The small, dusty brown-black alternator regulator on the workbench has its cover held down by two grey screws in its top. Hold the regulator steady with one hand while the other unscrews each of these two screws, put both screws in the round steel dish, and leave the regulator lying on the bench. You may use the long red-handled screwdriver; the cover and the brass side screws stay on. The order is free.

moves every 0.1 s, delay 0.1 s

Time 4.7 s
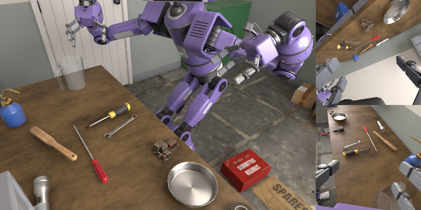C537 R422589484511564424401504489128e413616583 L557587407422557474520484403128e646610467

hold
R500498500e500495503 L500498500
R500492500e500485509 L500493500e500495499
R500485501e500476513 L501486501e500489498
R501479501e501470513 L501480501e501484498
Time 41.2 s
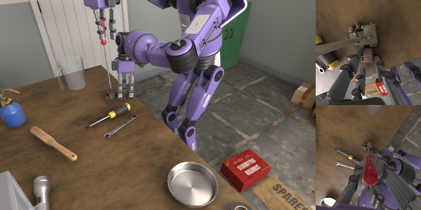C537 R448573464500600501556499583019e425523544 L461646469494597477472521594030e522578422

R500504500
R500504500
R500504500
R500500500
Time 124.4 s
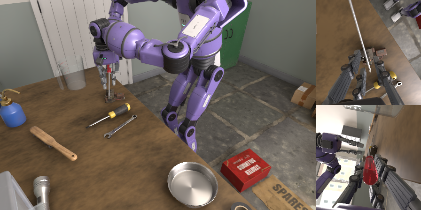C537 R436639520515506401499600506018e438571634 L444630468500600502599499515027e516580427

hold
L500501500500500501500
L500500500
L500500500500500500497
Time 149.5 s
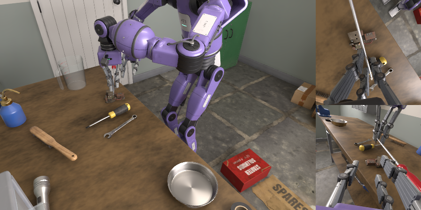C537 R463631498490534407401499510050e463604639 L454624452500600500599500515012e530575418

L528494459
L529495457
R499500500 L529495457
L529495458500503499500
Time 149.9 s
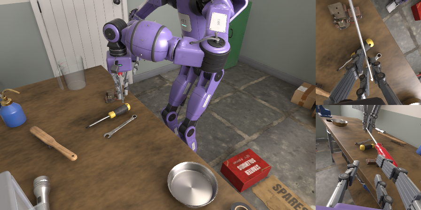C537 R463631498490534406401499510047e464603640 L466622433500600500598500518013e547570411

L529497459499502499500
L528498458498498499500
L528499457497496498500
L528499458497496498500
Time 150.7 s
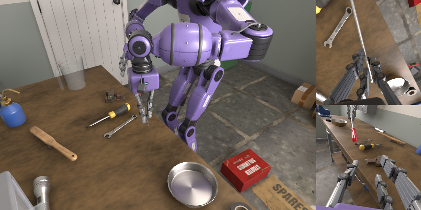C537 R463631498490534407401499510050e464603640 L492620395504600493597498524012e574559408

L528499458496496499500
L528499458496495499500
L528500458496495499500
L528500458496496499500
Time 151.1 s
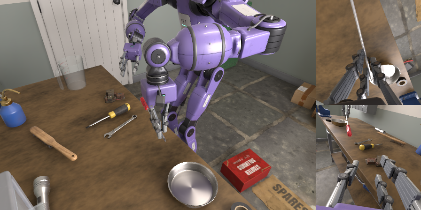C537 R463631498490534407401500510050e464603640 L504620379506599488596498529012e582554409

L529499458496496499500
L528501459496496500500
L525508463497497500500
L521515469497497499500
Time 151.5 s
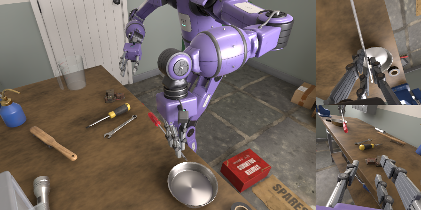C537 R463631498490534407401499510050e464603640 L518620358508598482593499537012e586551410

L512519482
L503519495
L499512502
hold
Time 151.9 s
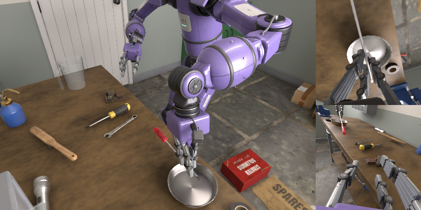C537 R463631498490534407401499511050e464603640 L524628349510597480592499539012e586555410

hold
L500500500
hold
hold
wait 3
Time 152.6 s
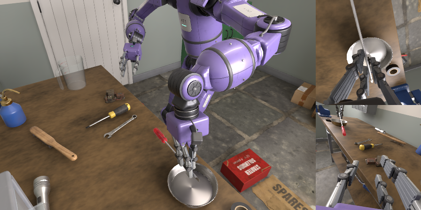C537 R463631498490534407401499511050e464603640 L524629349510597480592499539012e586555410

hold
hold
hold
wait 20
L501506500
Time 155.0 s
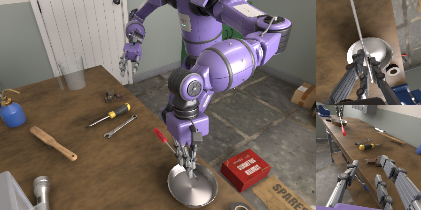C537 R463631498490534407401499511050e464603640 L524629349510597480592499539012e586555410

L502512500
L503515501
L503513501
L502510500
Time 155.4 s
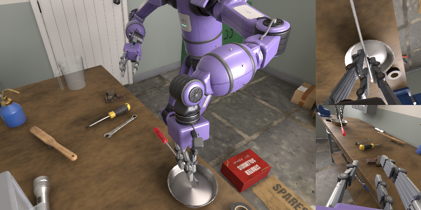C537 R463631498490534407401500511050e464603640 L525634349509598481592499539012e586557410

L501507500
L501504500
hold
hold
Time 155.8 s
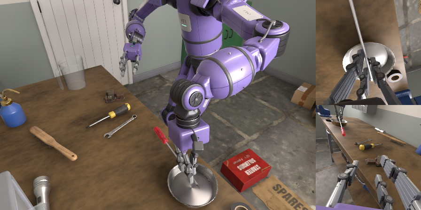C537 R463631498490534407401499511050e464603640 L526636349509598481592499539012e586558410

hold
hold
hold
L500500500499500500512
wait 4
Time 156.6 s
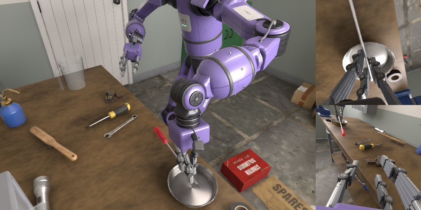C537 R463631498490534407401499511050e464603640 L526636349509598480592499539014e586558410

hold
hold
hold
hold
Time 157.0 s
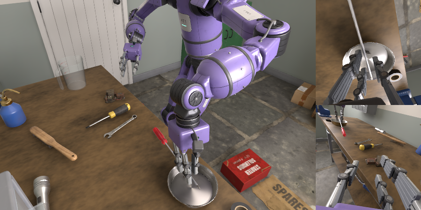C537 R463631498490534407401499511050e464603640 L526636349509598480592499539024e587558410

hold
L499501498503500501496
L498502497506500502476
hold
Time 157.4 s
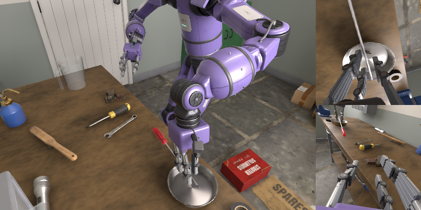C537 R463631499490534407401499511050e464603640 L525636349509598482592499539024e586558410

L500500499
hold
hold
hold
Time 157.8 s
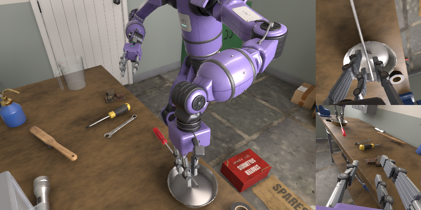C537 R463631498490534407401499511050e464603640 L525636349507599485592499539022e585559410

hold
hold
hold
hold
L500490500
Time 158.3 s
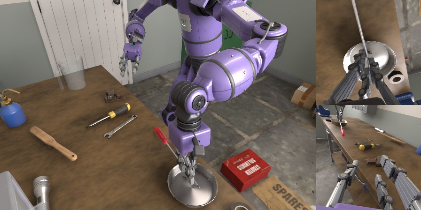C537 R463631498490534407401499511050e464603640 L525636349507599485592499539005e585559410

L499478500
L497463501501502500500
L493458505502506500500
L482471509502514499500
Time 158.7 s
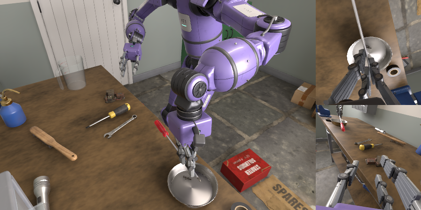C537 R463631498490534407401499511050e464603640 L524625349507599485593499536005e586555410

L472490514503522497500
L467500517503525496500
L468501516503526497500
L469502516504525498500
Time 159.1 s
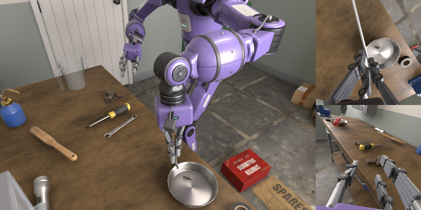C537 R463631498490534407401500511050e464603640 L512620355507599486600493503005e580554409

L469502517504525498500
L468502517503526497500
L468502516503526498500
L468503516503525498500
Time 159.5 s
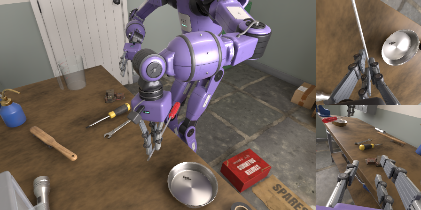C537 R463631498490534407401499511050e464603640 L498621362506599488592490463005e571558408

L469503517503525498500
L468502517503525498500
L468501516503526498500
L469502517502526498500
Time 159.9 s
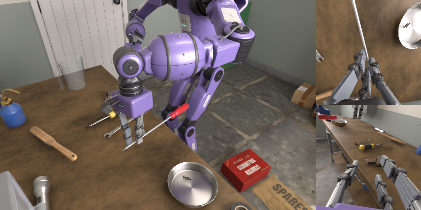C537 R463631498490534407401499511050e464603640 L483622370505599491570490429005e560561408

L469502517502525498500
L469502517503525498500
L468502516503526498500
L468503516502526498500
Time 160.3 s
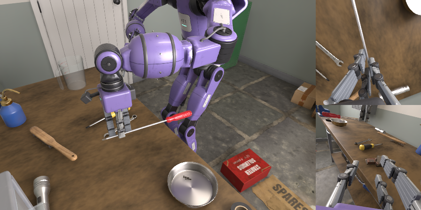C537 R463631498490534407401499511050e464603640 L469623377504600493536492407005e548562410

L469502517502526499500
L469502517502526499500
L468501516502526499500
L468502517502525499500
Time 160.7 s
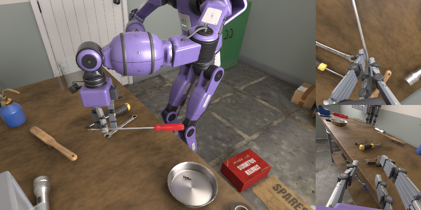C537 R463631498490534407401499511050e464603640 L457624383504600494501494400005e535563413

L468502517502525499500
L469502517501526499500
L469502516501526499500
L469502516502526499500
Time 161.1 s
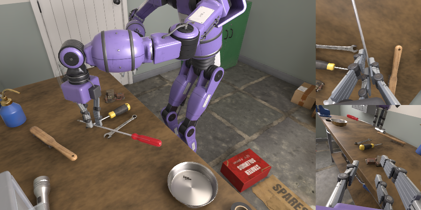C537 R463631498490534407401499511050e464603640 L441625392503600496456498410005e521563419

L469502517502526499500
L469506517501525500500
L471514515500523500500
L482529509500515500500
